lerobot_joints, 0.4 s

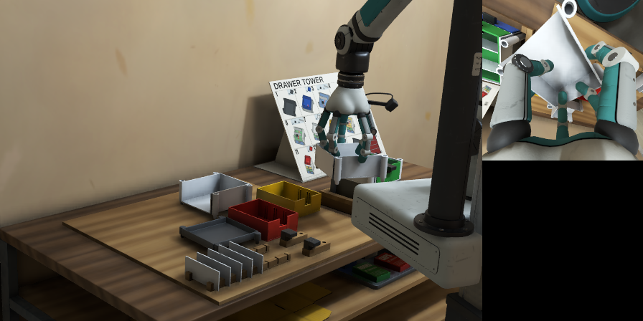R joints -2 16 114 0 50 -81, 531 22 996, 0 0 -100, 12 99 0, 52, tips 0 -37 146, 60 -17 147, 19 26 146, -19 27 146, -60 -17 147. Torso joints 685. Base. Camera -932 890 1447, 89 -37 -28, -37 -93 5
{"j1.pos": -2.4, "j2.pos": 16.4, "j3.pos": 113.9, "j4.pos": 0.4, "j5.pos": 49.7, "j6.pos": -81.2, "grip.pos": 33, "thumb_x.pos": 0.0, "thumb_y.pos": -36.8, "thumb_z.pos": 146.4, "index_x.pos": 60.3, "index_y.pos": -17.1, "index_z.pos": 146.9, "middle_x.pos": 19.5, "middle_y.pos": 26.3, "middle_z.pos": 146.2, "ring_x.pos": -19.4, "ring_y.pos": 26.5, "ring_z.pos": 146.2, "little_x.pos": -60.4, "little_y.pos": -17.4, "little_z.pos": 147.2, "t1.pos": 684.9, "forward.pos": 0.0, "left.pos": 0.0, "turn_left.pos": 0.0}

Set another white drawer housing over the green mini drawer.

{"j1.pos": 4.4, "j2.pos": 23.1, "j3.pos": 100.3, "j4.pos": -0.1, "j5.pos": 56.8, "j6.pos": -59.2, "grip.pos": 33, "thumb_x.pos": 0.0, "thumb_y.pos": -36.6, "thumb_z.pos": 146.4, "index_x.pos": 43.4, "index_y.pos": -15.2, "index_z.pos": 145.9, "middle_x.pos": 19.0, "middle_y.pos": 26.2, "middle_z.pos": 146.4, "ring_x.pos": -19.4, "ring_y.pos": 26.6, "ring_z.pos": 146.3, "little_x.pos": -43.2, "little_y.pos": -15.2, "little_z.pos": 146.3, "t1.pos": 685.0, "forward.pos": -0.1, "left.pos": -0.2, "turn_left.pos": 0.0}
